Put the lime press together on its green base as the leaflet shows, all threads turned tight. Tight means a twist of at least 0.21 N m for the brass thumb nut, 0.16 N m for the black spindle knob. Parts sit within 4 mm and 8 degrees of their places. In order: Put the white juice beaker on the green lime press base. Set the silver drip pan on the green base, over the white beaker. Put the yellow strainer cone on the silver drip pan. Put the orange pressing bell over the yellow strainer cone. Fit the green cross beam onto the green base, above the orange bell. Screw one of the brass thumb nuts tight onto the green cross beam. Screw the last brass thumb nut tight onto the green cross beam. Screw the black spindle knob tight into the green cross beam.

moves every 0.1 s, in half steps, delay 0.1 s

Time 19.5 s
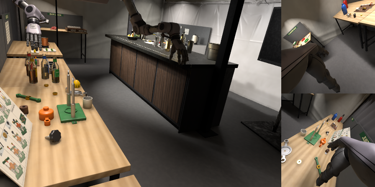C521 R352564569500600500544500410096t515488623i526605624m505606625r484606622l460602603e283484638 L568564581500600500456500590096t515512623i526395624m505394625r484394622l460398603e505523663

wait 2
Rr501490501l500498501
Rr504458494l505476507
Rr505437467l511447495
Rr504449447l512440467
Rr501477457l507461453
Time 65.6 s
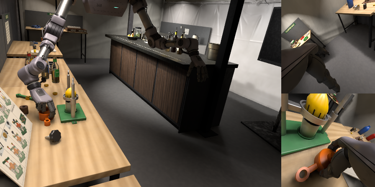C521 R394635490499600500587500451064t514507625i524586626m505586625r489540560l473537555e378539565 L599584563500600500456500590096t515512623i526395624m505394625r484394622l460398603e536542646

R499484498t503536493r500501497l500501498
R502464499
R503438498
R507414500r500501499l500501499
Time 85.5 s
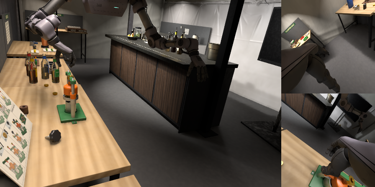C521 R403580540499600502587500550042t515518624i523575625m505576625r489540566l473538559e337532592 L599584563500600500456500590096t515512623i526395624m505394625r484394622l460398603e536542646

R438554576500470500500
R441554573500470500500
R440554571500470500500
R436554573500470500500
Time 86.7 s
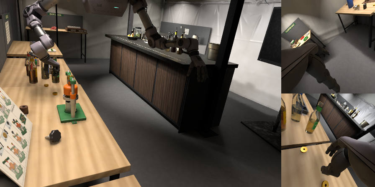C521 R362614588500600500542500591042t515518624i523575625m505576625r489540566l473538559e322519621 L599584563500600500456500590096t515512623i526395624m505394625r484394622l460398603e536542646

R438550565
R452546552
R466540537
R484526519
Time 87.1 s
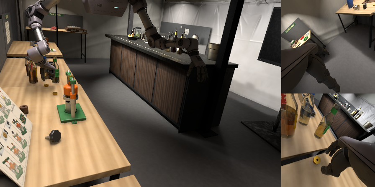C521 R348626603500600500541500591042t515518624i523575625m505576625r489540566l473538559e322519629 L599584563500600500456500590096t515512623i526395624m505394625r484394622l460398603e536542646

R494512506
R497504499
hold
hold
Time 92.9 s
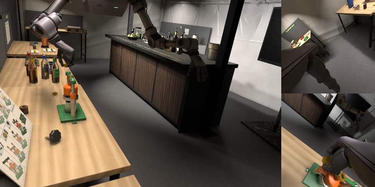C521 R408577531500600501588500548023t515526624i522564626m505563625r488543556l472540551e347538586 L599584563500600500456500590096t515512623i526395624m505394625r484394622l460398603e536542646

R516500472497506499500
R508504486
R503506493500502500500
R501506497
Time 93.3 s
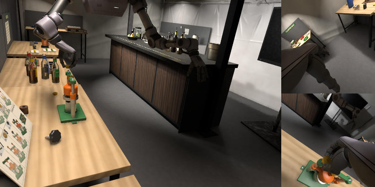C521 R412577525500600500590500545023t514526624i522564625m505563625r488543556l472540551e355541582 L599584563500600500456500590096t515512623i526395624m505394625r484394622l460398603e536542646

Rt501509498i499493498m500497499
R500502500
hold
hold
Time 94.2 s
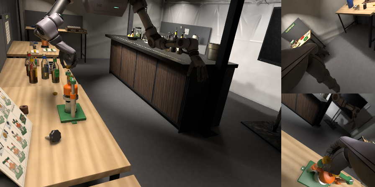C521 R412578526500600501590500544023t514525624i522564625m505563625r488543556l472540551e356541583 L599584563500600500456500590096t515512623i526395624m505394625r484394622l460398603e536542646

R500510500
R500510500
R500508500
R500508500
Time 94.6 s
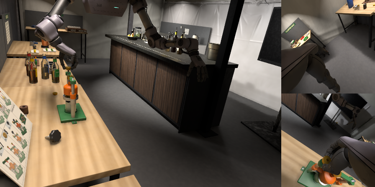C521 R412579526500600501590499544023t514525624i522564625m505563625r488543556l472540551e356542583 L599584563500600500456500590096t515512623i526395624m505394625r484394622l460398603e536542646

R500508500
R500508500
R500508500
hold
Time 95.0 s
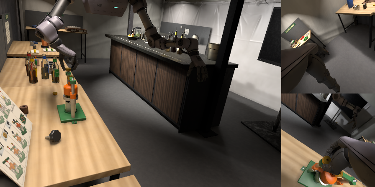C521 R412581526500600501590499544023t514525624i522564625m505563625r488543556l472540551e357543584 L599584563500600500456500590096t515512623i526395624m505394625r484394622l460398603e536542646

R500502500
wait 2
Rt501508498i500494498
R500500500t500503500i500498500m500499500
Rt500499500i500501500m500501500
R503500501
R505500501498500501500t500499500i500501500m500501500
R508500502i500501500m500501500
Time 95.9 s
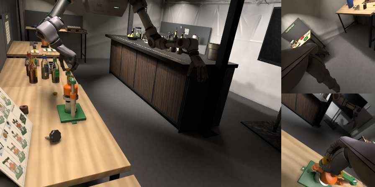C521 R412582526500600501590500544027t514523624i522565625m505564625r488543556l472540551e358543584 L599584563500600500456500590096t515512623i526395624m505394625r484394622l460398603e536542646

R509500504497500499500t500498500i500503500m500504500
R512500504t500495500i501508500m500509500r500499503l500499502
R513502506t500493499i501510500m500510500r500498506l501498505
R513502506t501495499r500497507l501498506
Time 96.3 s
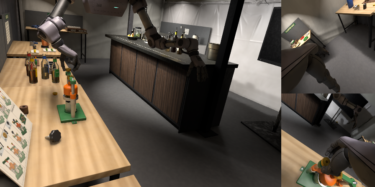C521 R414582527500600499590500544039t514516625i523570626m505570625r488542557l472539552e359544585 L599584563500600500456500590096t515512623i526395624m505394625r484394622l460398603e536542646

R508500516r500499506l500499505
R502500527t501502500r500500504l500500504
R508502528t501505500r500500503
R521502523t502508500
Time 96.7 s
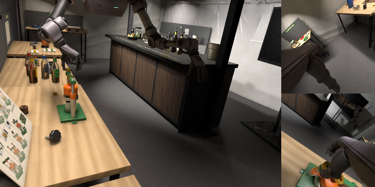C521 R415582530500600499590501544053t514508624i523576626m505575625r489540564l473538558e359545587 L599584563500600500456500590096t515512623i526395624m505394625r484394622l460398603e536542646

R531500509t501509500
R533500497t499511500
R531498482t496513500
R523498468t494511500
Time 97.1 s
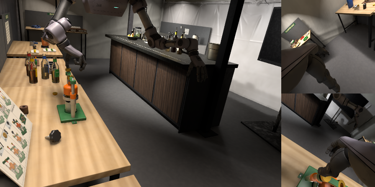C521 R419582533499600500590501543050t522510624i523576626m505575625r489540566l473538559e364548590 L598584563500600500456500590096t515512623i526395624m505394625r484394622l460398603e536542646

R511498461t491510500
R496500458t488500500
R476500472t488494500
R468502489t491490500
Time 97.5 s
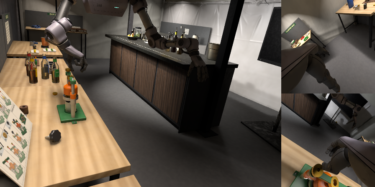C521 R422582526500600500590500544032t516529623i523576626m505575625r489540566l473538559e370548585 L599584563500600500456500590096t515512623i526395624m505394625r484394622l460398603e536542646

R467502503t495487501
R470502516t499487501
R479502527t501490501
R492502533t504494501
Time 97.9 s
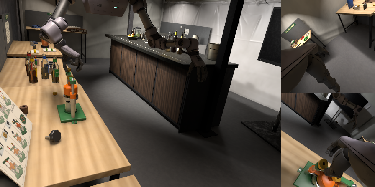C521 R416582526500600499590500544044t506517623i523576626m505575625r489540566l473538559e363546585 L599584563500600500456500590096t515512623i526395624m505394625r484394622l460398603e536542646

R507502531t507500501
R520502525t509505501
R529502513t510510501
R533502501t508515501
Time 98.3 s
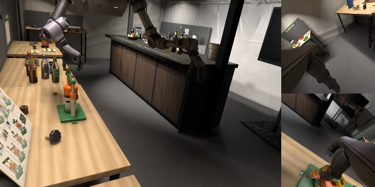C521 R417582533499600499590501544060t513501624i523576626m505575625r489540566l473538559e361546589 L598584563500600500456500590096t515512623i526395624m505394625r484394622l460398603e536542646

R533500485t503519500
R526500473t499522499
R515498463t494521499
R503498459t488516499
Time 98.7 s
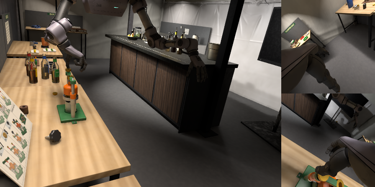C521 R421582531499600501590501543048t532513624i523576626m505575625r489540566l473538559e368549589 L598584564500600500456500590096t515512623i526395624m505394625r484394622l460398603e536542646

R490498464t483508500
R473498479t485494501
R465502500t488489502
R465502516501498502500t492484502
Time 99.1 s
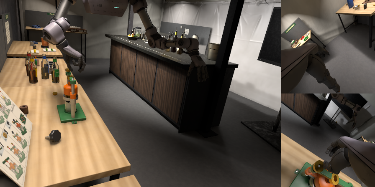C521 R419582525500600499590500544026t514535621i523576626m505575625r489540566l473538559e367547584 L599584563500600500456500590096t515512623i526395624m505394625r484394622l460398603e536542646

R474504527t496480503
R483504534t500478503
R493506535t507480503
R507506531t514490502
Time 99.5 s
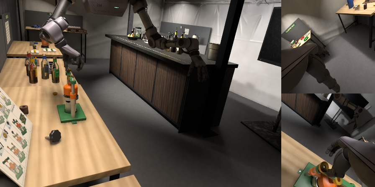C521 R416582529500600499589501545049t496511622i523576626m505575625r489540566l473538559e361546587 L599584562500600500456500590096t515512623i526395624m505394625r484394622l460398603e536542646

R526504520t516501502
R534502503t515509502
R533502489t511515501
R529502478t504520500
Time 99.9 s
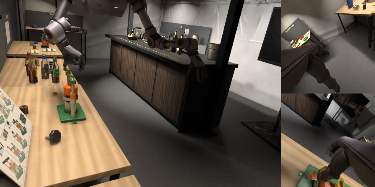C521 R419582532498600500590502544064t520496624i523576626m505575625r489540566l473538559e365548589 L598584563500600500456500590096t515512623i526395624m505394625r484394622l460398603e536542646

R518500471t501524499
R507500468t494527499
R498500473t489528499
R491500485t487528499
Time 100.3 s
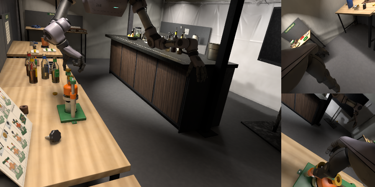C521 R419582527498600500590502543058t531502623i523576626m505575625r489540566l473538559e368548586 L598584563500600500456500590096t515512623i526395624m505394625r484394622l460398603e536542646

R486500504t489528498
R484502516t494525497
R491502517t496522496
Rt500520497
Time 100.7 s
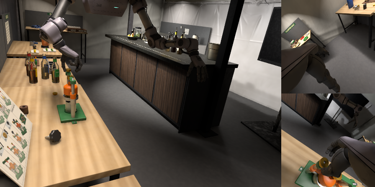C521 R415582526499600499590501544044t511516624i523576626m505575625r489540566l473538559e363545585 L599584563500600500456500590096t515512623i526395624m505394625r484394622l460398603e536542646

Rt503518497
Rt505517498
R505500509t507517498
R505500520t508516498
R507502531t509516498
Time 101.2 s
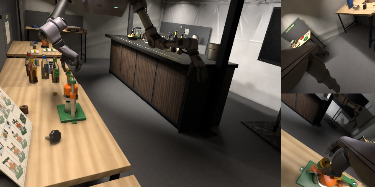C521 R414582527499600499590501544043t509517624i523576626m505575625r489540566l473538559e361545585 L599584563500600500456500590096t515512623i526395624m505394625r484394622l460398603e536542646

R515502537t510517498
R529502529
R537502511
R533500492t499504499
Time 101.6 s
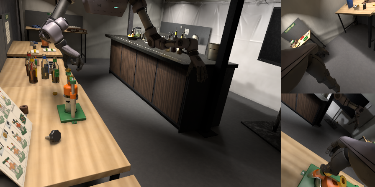C521 R417583533499600500590501544034t520527623i523576626m505575625r489540566l473538559e361547590 L599584563500600500456500590096t515512623i526395624m505394625r484394622l460398603e536542646

R522500482t497489502
R516500476t496486502
R504498472
R489500469t496488501
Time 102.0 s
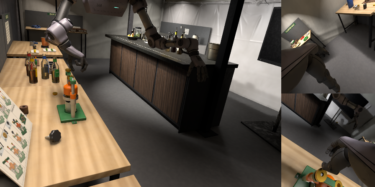C521 R422583530500600500590500544033t518528623i523576626m505575625r489540566l473538559e370549588 L599584563500600500456500590096t515512623i526395624m505394625r484394622l460398603e536542646

R474502476t496487501
R467502487t498485501
R466502506t500486501
R470502520t503491501
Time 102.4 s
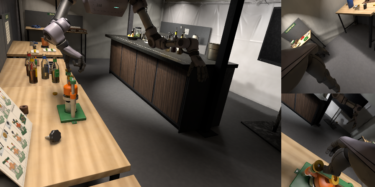C521 R420582525500600500590500544039t513522624i523576626m505575625r489540566l473538559e368547584 L599584563500600500456500590096t515512623i526395624m505394625r484394622l460398603e536542646

R481502530
R493502532t504501501
R508500528t503504500
R520500521t502507500
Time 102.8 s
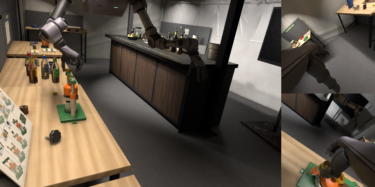C521 R415583530499600500590501544053t514508625i523576626m505575625r489540566l473538559e360546588 L599584563500600500456500590096t515512623i526395624m505394625r484394622l460398603e536542646

R528500509t501509500
R533500497t499511500
R531500482t496513499
R523500468t495513499
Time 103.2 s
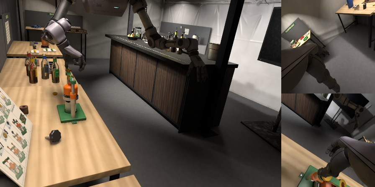C521 R419583533499600500590501544051t522510625i523576626m505575625r489540566l473538559e365548590 L598584563500600500456500590096t515512623i526395624m505394625r484394622l460398603e536542646

R511498461t488512498
R497498460t485504499
R478500471t489496500
R468502489t494493501
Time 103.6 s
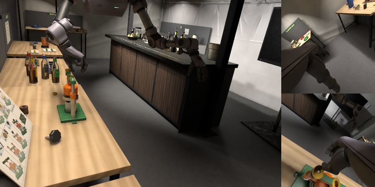C521 R422582527500600500590500544033t516528623i523576626m505575625r489540566l473538559e370548586 L599584563500600500456500590096t515512623i526395624m505394625r484394622l460398603e536542646

R468502505t498490501
R473502516t501490502
R480502528t502491501
R488502535t505496501
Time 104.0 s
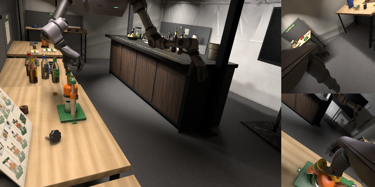C521 R417582526500600499590500544042t505519623i523576626m505575625r489540566l473538559e363546585 L599584563500600500456500590096t515512623i526395624m505394625r484394622l460398603e536542646

R504504535t508501501
R522502529t511507501
R534502514t511511501
R538502498t507516500
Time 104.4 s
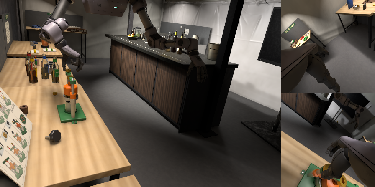C521 R416583533499600500590501544056t512505624i523576626m505575625r489540566l473538559e361547590 L598584563500600500456500590096t515512623i526395624m505394625r484394622l460398603e536542646

R534500482t502517499
R524498470t499513499
R509498460t495508499
R492500463t494500500
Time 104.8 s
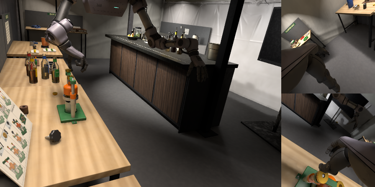C521 R422583531500600500590500544037t524524624i523576626m505575625r489540566l473538559e370549588 L599584563500600500456500590096t515512623i526395624m505394625r484394622l460398603e536542646

R476500475t493495501
R466500486t491490501
R461502500t492484502
R461504512t495478503
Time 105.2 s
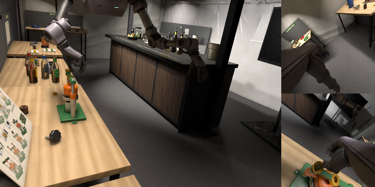C521 R420582526500600500590500544025t516536621i523576626m505575625r489540566l473538559e368547584 L599584563500600500456500590096t515512623i526395624m505394625r484394622l460398603e536542646

R472506515t499475504
R477504509t505471504
Rt508468504
R479506503t511466503
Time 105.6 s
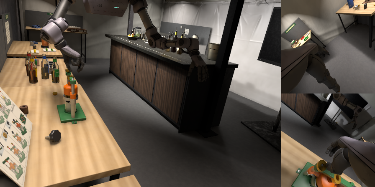C521 R418582527501600499589499545027t505534621i523576626m505575625r489540566l473538559e363546585 L600584563500600500456500590096t515512623i526395624m505394625r484394622l460398603e536542646

Rt513465503
Rt515463502
Rt516462501
Rt517461500
